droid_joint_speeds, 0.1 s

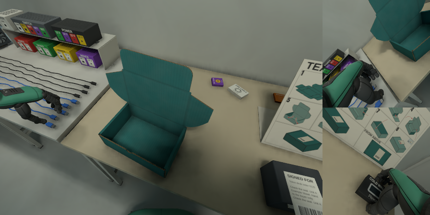R joints 79 134 -115 100 138 -17 -49, 153 -666 797, 2 1 -100, 91 -42 2, 72, tips 15 4 124, 21 91 126, 4 91 126, -12 91 122, -28 92 108. L joints 39 106 -50 119 116 -30 -33, 426 364 903, 7 -4 -100, -82 57 -8, 35, tips 15 -22 124, 21 -72 125, 4 -72 125, -13 -73 121, -28 -74 109. Torso joints 233. Base. Head 0 42. Camera 142 0 1279, 64 0 -77, 0 -100 0

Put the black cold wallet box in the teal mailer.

[0.00, 0.00, 0.00, 0.00, 0.00, 0.00, 0.00, 0.33, 0.000, 0.018, 0.000, 0.000, -0.015, 0.000, 0.000, -0.016, 0.000, 0.000, -0.019, 0.000, 0.001, -0.045, 0.005, 0.00, 0.00, 0.00, 0.00, 0.00, 0.00, 0.00, 0.64, 0.000, 0.000, 0.000, 0.000, 0.000, 0.000, 0.000, 0.000, 0.000, 0.000, 0.000, 0.000, 0.000, 0.000, 0.000, 0.000, 0.000, 0.000, 0.00, 0.00, 0.00]
